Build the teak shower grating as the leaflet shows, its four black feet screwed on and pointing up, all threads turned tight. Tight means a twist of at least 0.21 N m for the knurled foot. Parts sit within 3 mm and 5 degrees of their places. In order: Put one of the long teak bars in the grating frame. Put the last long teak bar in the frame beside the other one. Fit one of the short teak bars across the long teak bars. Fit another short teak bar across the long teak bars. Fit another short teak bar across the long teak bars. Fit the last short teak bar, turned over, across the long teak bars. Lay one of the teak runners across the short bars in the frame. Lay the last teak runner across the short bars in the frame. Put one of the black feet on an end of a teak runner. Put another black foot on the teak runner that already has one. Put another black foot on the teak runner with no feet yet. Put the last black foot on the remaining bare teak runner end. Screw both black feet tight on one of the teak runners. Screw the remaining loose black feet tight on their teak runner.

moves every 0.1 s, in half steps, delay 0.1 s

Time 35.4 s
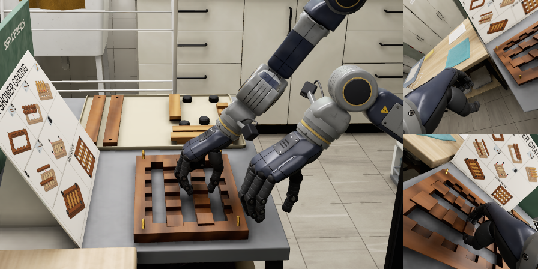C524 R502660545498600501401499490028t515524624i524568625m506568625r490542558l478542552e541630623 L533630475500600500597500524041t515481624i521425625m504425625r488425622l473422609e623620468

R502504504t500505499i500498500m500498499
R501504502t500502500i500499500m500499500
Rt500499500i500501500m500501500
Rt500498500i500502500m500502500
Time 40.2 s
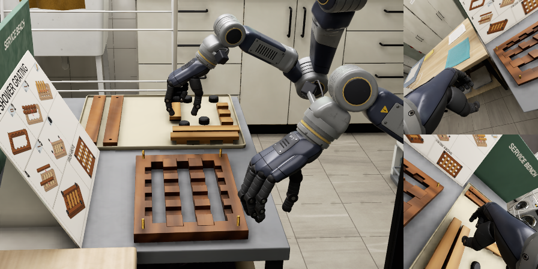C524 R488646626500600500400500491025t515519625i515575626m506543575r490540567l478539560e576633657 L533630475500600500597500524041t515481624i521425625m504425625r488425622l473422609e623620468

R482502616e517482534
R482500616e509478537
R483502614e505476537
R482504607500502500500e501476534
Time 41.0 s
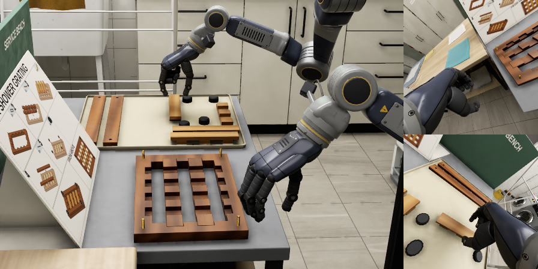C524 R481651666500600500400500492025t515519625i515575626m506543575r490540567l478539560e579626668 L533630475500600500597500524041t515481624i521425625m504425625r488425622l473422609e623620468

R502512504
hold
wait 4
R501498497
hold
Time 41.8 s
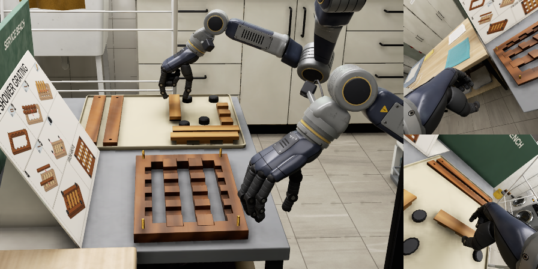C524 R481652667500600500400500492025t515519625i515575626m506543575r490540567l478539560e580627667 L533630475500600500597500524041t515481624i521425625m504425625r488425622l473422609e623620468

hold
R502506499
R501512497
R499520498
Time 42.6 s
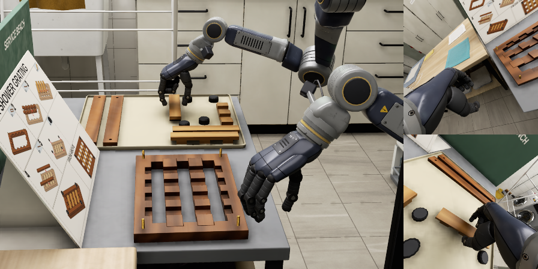C524 R480658666500600500400500492025t515519625i515575626m506543575r490540567l478539560e580629664 L533630475500600500597500524041t515481624i521425625m504425625r488425622l473422609e623620468

R502508499
R503502501
hold
hold
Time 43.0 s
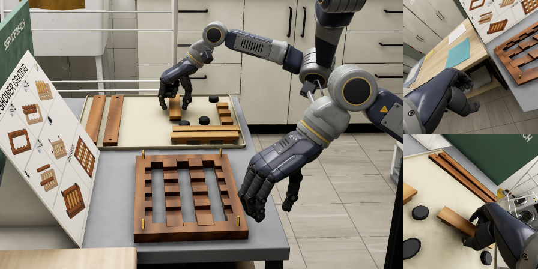C524 R481660666500600500400500492025t515519625i515575626m506543575r490540567l478539560e581630663 L533630475500600500597500524041t515481624i521425625m504425625r488425622l473422609e623620468

Rt500505500i500495500
Rt500506500
Rt500506500i500494500
Rt500505500i500494500
Rt500505500i500494500
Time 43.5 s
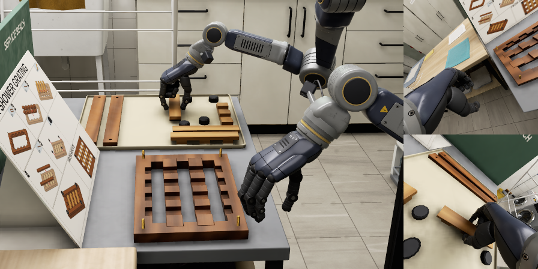C524 R481660666500600500400500492017t515524625i515570626m506543575r490540567l478539560e581630663 L533630475500600500597500524041t515481624i521425625m504425625r488425622l473422609e623620468

Rt500502499i500497499r500500499
Rt501507498i501493498m500500498r500500498l501500498
Rt501509497i501491497m500500497r500500497
Rm500500497r500500497l501500497
R502492499t500509498i501491498m500500497r500500497
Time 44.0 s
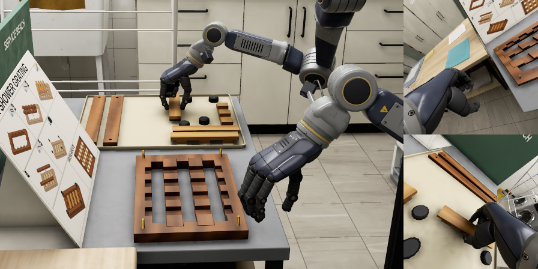C524 R481660666500600500400500492015t515525624i515568625m506543572r490540564l479539558e581630663 L533630475500600500597500524041t515481624i521425625m504425625r488425622l473422609e623620468

R502482499m500500497r500500497l501500497
R502466499m500500497r500500497e495486519
R502454499
R503450501m500500497r500501497l500500498
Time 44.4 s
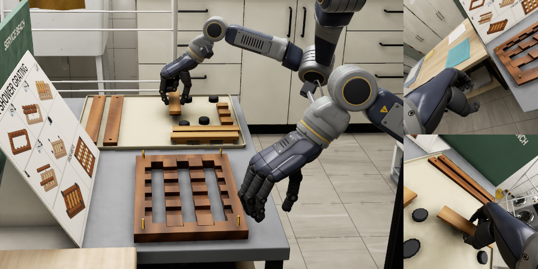C524 R481654666500600500400500492015t515526624i515568625m506543568r490540560l479539555e580627667 L533630475500600500597500524041t515481624i521425625m504425625r488425622l473422609e623620468

R503454501
R500472500m500500497r500501497l500501498
R500488500
R502498499m500501498r500501498l500501499
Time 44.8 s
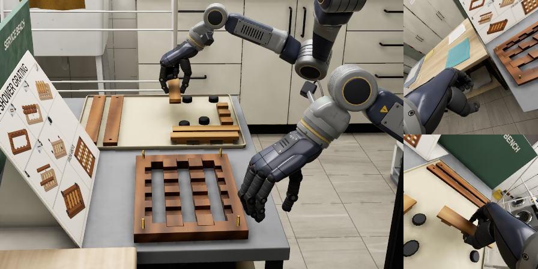C524 R480648666500600500400500492015t515526624i515568625m506543565r490541557l479540552e578625669 L533630475500600500597500524041t515481624i521425625m504425625r488425622l473422609e623620468

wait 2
Rm500501499r499502499l500501499
R504498494500498500500
R505498485500494500500
R506500469500488500500
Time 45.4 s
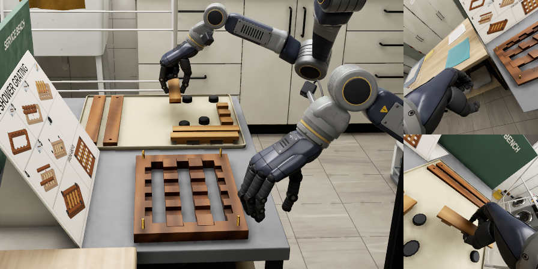C524 R481648665500600500400500491016t515526624i515568625m506545563r490543556l478541551e578625669 L533630475500600500597500524041t515481624i521425625m504425625r488425622l473422609e623620468

R508500447500482500500
R510498426500474500500e498504494
R512498406501466502500e493502494
R515498392501460502500e488504492 L502500499
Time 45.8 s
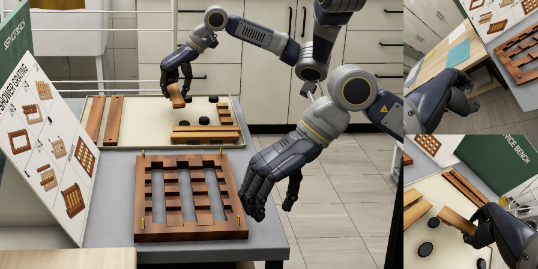C524 R482648652500600500403500475016t515526624i515568625m506545563r490543556l478541551e578626667 L533630475500600500597500524041t515481624i521425625m504425625r488425622l473422609e623620468

R515498387500460500500e480504493
R514498385498460501500e472500495
R516498385498458501500
R517498386500458500500
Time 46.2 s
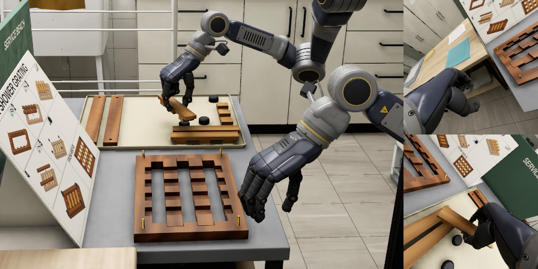C524 R485648627499600500415499447016t515526624i515568625m506545563r490543556l478541551e572627666 L533630475500600500597500524041t515481624i521425625m504425625r488425622l473422609e623620468

R516498385500458500500
R514498385498458501500e442490492
R515500387498460501500e437486490
R515500387498460501500e432484483
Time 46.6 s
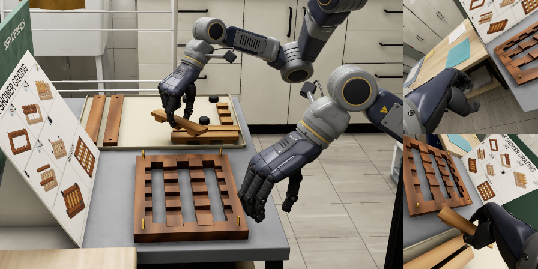C524 R488648601499600500437500423016t515526624i515568625m506545563r490543556l478541551e560625664 L533630475500600500597500524041t515481624i521425625m504425625r488425622l473422609e623620468

R514498385498458501500
R515498387498458501500
R515498387498460501500
R514498385498460501500
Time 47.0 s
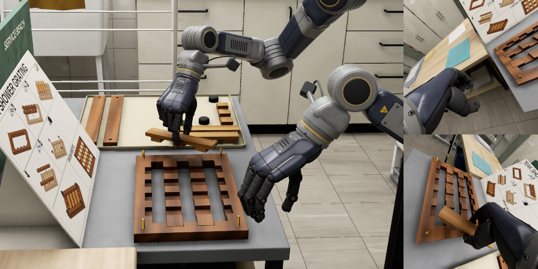C524 R491648576499600499464499407016t515526624i515568625m506545563r490543556l478541551e543621656 L533630475500600500597500524041t515481624i521425625m504425625r488425622l473422609e623620468

R516500385499458503500e424468439
R517502391499460503500e431468434
R514506401498466501500t502509498e444474428
R512510415498472501500
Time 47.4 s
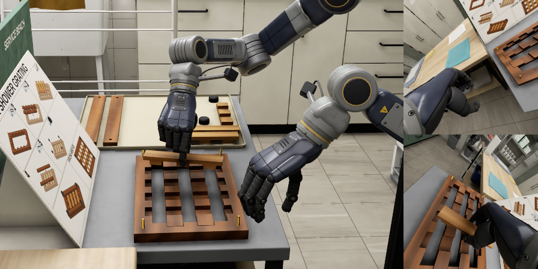C524 R494648551499600499494499400016t515526624i515568625m506545563r490543556l478541551e528614642 L533630475500600500597500525041t515481624i521425625m504425625r488425622l473422609e623620468

R511516433498478501500
R509522455498486501500
R504524474498492501500
R503520488
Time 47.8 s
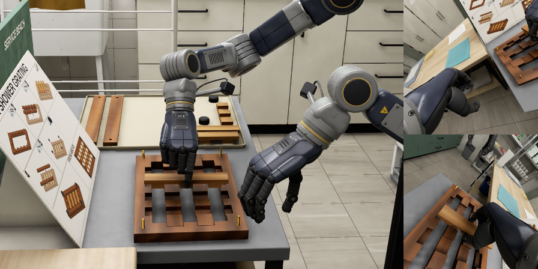C524 R495653537499600499509499400016t516526624i515568625m506545563r490543556l478541551e524613632 L533630475500600500597500524041t515481624i521425625m504425625r488425622l473422609e623620468

R502514495
R502508499
hold
hold
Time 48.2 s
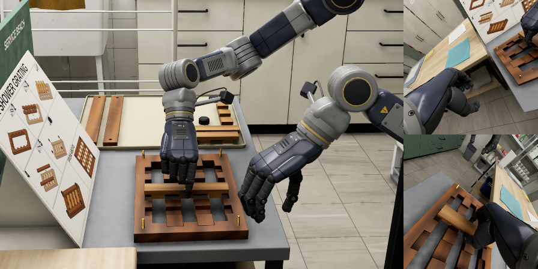C524 R495656536499600498509498400016t516526624i515568625m506545563r490543556l478541551e525614631 L533630475500600500597500524041t515481624i521425625m504425625r488425622l473422609e623620468

R502498504
hold
Rt500509498
hold
R502498504
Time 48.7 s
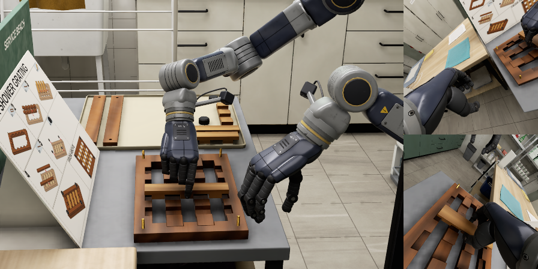C524 R495656536499600498509498400016t516526624i515568625m506545563r490543556l478541551e525614631 L533630475500600500597500524041t515481624i521425625m504425625r488425622l473422609e623620468

hold
R502498504
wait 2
R502500504
R502504506501498502500
R504508505
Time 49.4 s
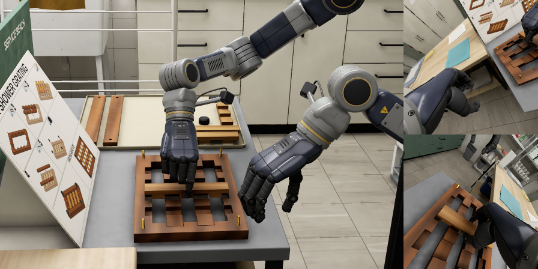C524 R495656536499600498509498400016t516526624i515568625m506545563r490543556l478541551e525614631 L533630475500600500597500524041t515481624i521425625m504425625r488425622l473422609e623620468

R503510503500500500500
R502510504
R501510502
R503508501
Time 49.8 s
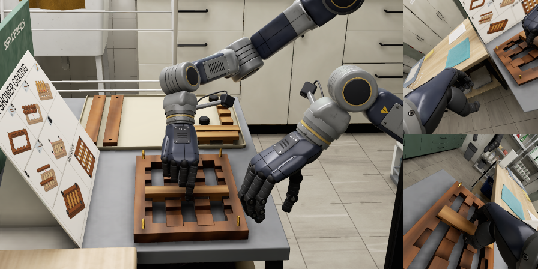C524 R495658537499600499510499400016t515526624i515568625m506545563r490543556l478541551e526615631 L533630475500600500597500524041t515481624i521425625m504425625r488425622l473422609e623620468

R503506501
R501506502
R501506502
hold
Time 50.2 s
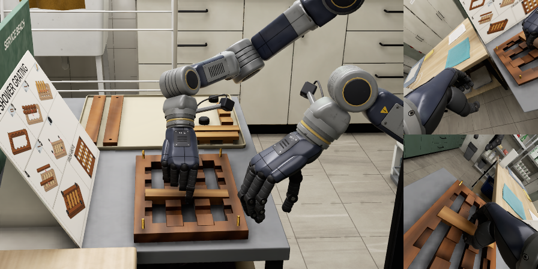C524 R496660537499600499510499401016t515526624i515568625m506545563r490543556l478541551e526616631 L533630475500600500597500524041t515481624i521425625m504425625r488425622l473422609e623620468

R502500504
hold
hold
R502502504
R502506504t500506499i501493499
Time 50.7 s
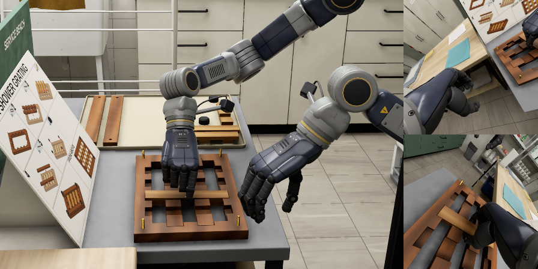C524 R496660537499600499510499401016t515526624i515568625m506545563r490543556l478541551e527616631 L533630475500600500597500524041t515481624i521425625m504425625r488425622l473422609e623620468

Rt500502500i500498500
Rt500499500i500501500
Rt500498500i500502500
Rt500496500i500503500
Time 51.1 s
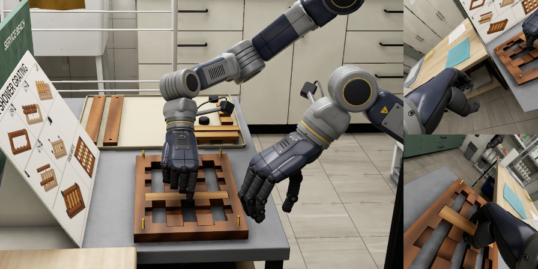C524 R496661537499600499510499401018t515525624i515570626m506545563r490543556l478541551e527616631 L533630475500600500597500524041t515481624i521425625m504425625r488425622l473422609e623620468

Rt500496500i500503500
Rm500500501
Rt500498500m500499505r500499502l501498503
Rt500498500m500498507r500498506l501498505
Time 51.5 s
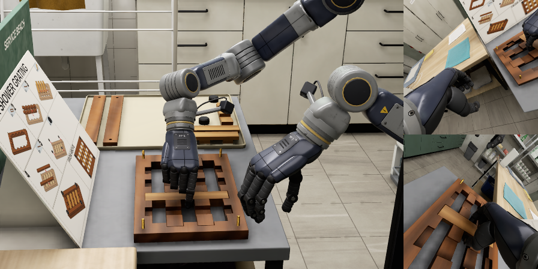C524 R495661537499600499510499400023t515521624i515573626m506545564r490543556l478541551e527616631 L533630475500600500597500524041t515481624i521425625m504425625r488425622l473422609e623620468

Rm500499507r500499504l500499504
R503498501m500500506r500497504l500500502
R503492501r500498504l500500502
R501482502
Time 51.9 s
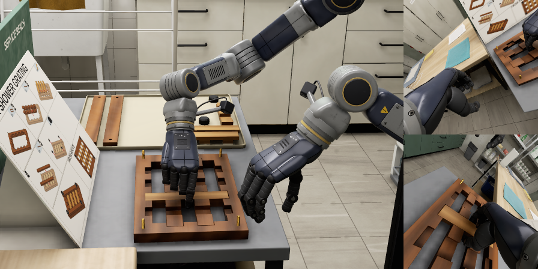C524 R496661537499600499510499400024t515520624i515574626m506543573r490540562l478540556e527616631 L533630475500600500597500524041t515481624i521425625m504425625r488425622l473422609e623620468

R501464508m500500501e488484507
R503450516t500499500i500501499r500501502l501500502e487480516
R504444535
R506448556i500501500
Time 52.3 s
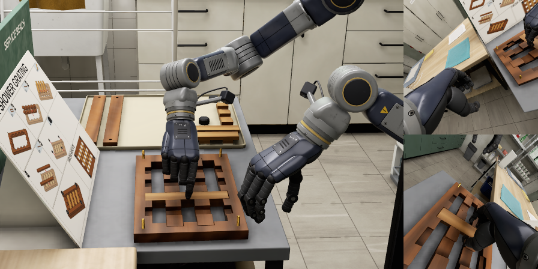C524 R496653539498600499510499401024t515519624i515574625m506544574r490540565l479539558e525613635 L533630475500600500597500524041t515481624i521425625m504425625r488425622l473422609e623620468

R510464580l500500501
R513482603
R512494616501500497500e550514577
R512500621e555512574
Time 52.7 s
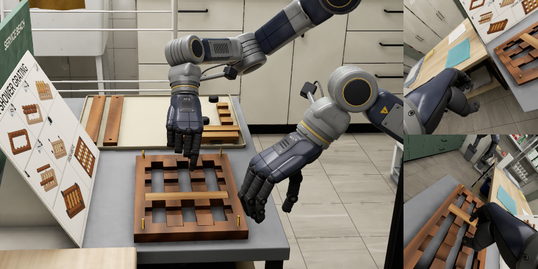C524 R498646558498600498510498400025t515519624i515575625m506544574r490540566l478539559e533616650 L533630475500600500597500524041t515481624i521425625m504425625r488425622l473422609e623620468

R512500621502500499500e562512569
R514500620e565512561
R514500620e566508554
R514502620501500497500e566504548
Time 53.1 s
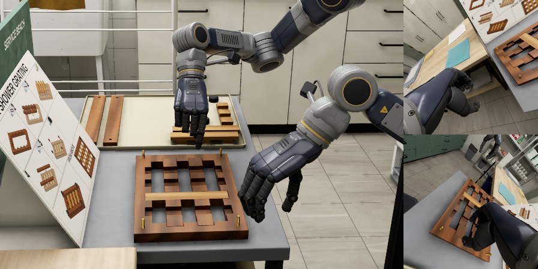C524 R500646584499600499509499400025t515519624i515575625m506544574r490540566l478539559e548619664 L533630475500600500597500524041t515481624i521425625m504425625r488425622l473422609e623620468

R511502619
R513504612
R510514589504500498500
R507524562
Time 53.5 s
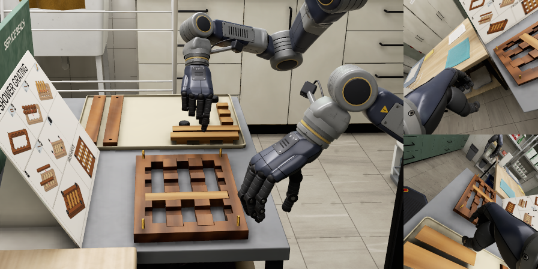C524 R503647609499600499509499400025t515519624i515575625m506544574r490540566l478539559e562619671 L533630475500600500597500524041t515481624i521425625m504425625r488425622l473422609e623620468

R504524535
R503520516
hold
R503502501500500500500
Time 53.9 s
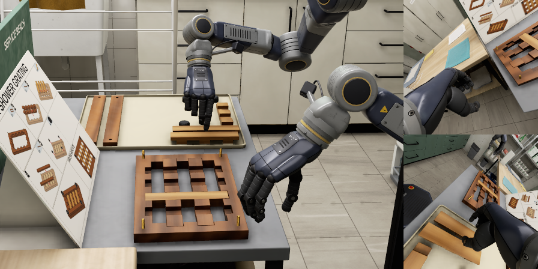C524 R504652616500600500509500400025t515519624i515575625m506544574r490540566l478539559e565620671 L533630475500600500597500524041t515481624i521425625m504425625r488425622l473422609e623620468

R502500499
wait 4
R502498499
hold
hold
hold
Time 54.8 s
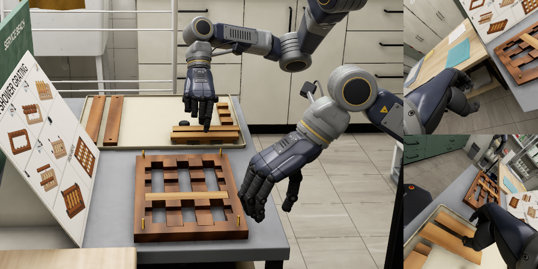C524 R503652615500600500509500400025t515519624i515575625m506544574r490540566l478539559e564620671 L533630475500600500597500524041t515481624i521425625m504425625r488425622l473422609e623620468

R502502499t501501500i500498500
R502506499t501506499i501494499m500500499r500500499l501500499
R501510497t500501500i500499500m500500501r500500501l501500500
R501514497t500505500i500496500m500500499r500500499l500500499
R501516497t499500501i499500501m500500501r500500501l500500501
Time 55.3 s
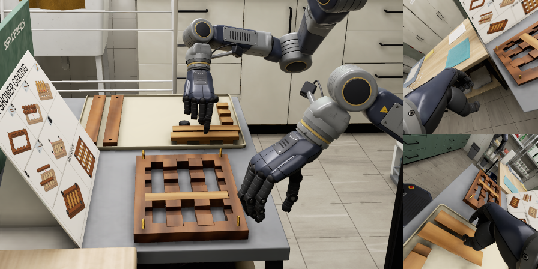C524 R503654615500600500509500400021t515522624i516572625m506543574r490540566l479539559e565621670 L533630475500600500597500524041t515481624i521425625m504425625r488425622l473422609e623620468

R501516497t500502500i500497500m500500499r500501500l500499500e503500501
R502512499t500499500i500501500m500500501r500500501l500500501
R503508501t500497500i500503500
R502504504
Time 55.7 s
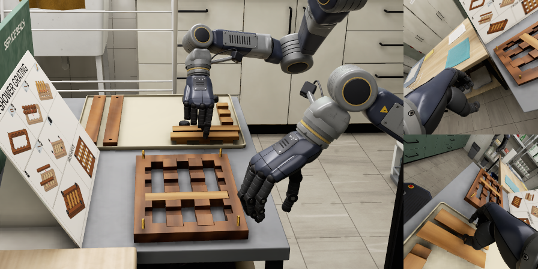C524 R503657614500600500509500400020t515522624i515572626m506543574r490540566l478539560e565622670 L533630475500600500597500524041t515481624i521425625m504425625r488425622l473422609e623620468

R500500506t500496500i499504500
R500498506t500496500i500503500
R502500506t500496500i500503500
R502500506t500496500i500503499
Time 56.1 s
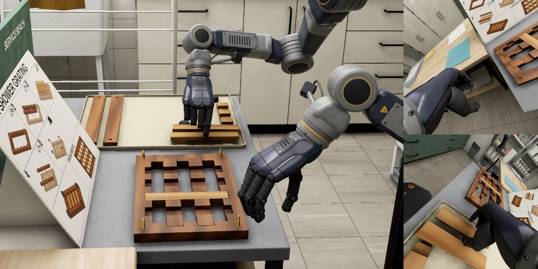C524 R503657615500600500509500400027t515518624i515576626m506543574r490540567l478539560e566621670 L533630475500600500597500524041t515481624i521425625m504425625r488425622l473422609e623620468

R502498506
R502498504i500502500
hold
R502498499
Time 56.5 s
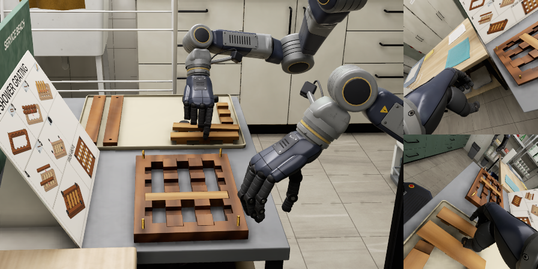C524 R503657616500600500509500400030t515516624i515579625m506543574r490540567l478539560e566621670 L533630475500600500597500524041t515481624i521425625m504425625r488425622l473422609e623620468

R501498497
hold
R502498499
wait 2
Rt500504500i500496500
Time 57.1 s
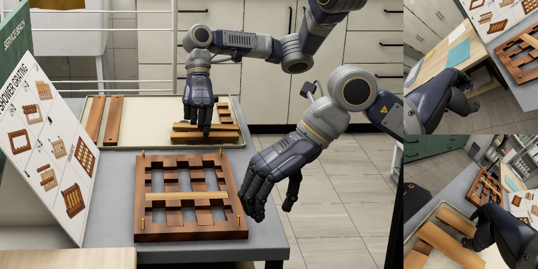C524 R503657616500600500509500400031t515515624i515579625m506543574r490540567l478539560e566621670 L533630475500600500597500524041t515481624i521425625m504425625r488425622l473422609e623620468

Rm500500499r500500499l500500499
Rt500503500m499500500
Rt500503500i500497500m500500499
R502500499t501507499i501492499m500500498r500501498l501500498
Rt500499500i499500500m500500501r500500501l501500501
